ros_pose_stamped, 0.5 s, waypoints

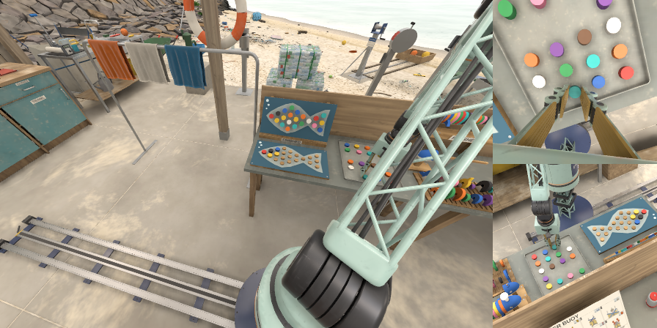R 273 -709 34, 0 0 -100, -95 -32 0, 30. Base. Camera 51 173 772, 60 -32 -73, -46 -89 0
pose: {position: {x: 0.2731, y: -0.7089, z: 0.0345}, orientation: {x: -0.814, y: 0.582, z: 0.001, w: 0.002}}
gripper: {position: 0.0297}
base: {forward: 0.0000, left: 0.0000, turn_left: 0.000}

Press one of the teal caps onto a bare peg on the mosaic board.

pose: {position: {x: 0.2874, y: -0.6930, z: 0.0713}, orientation: {x: -0.814, y: 0.581, z: 0.000, w: 0.001}}
gripper: {position: 0.0001}
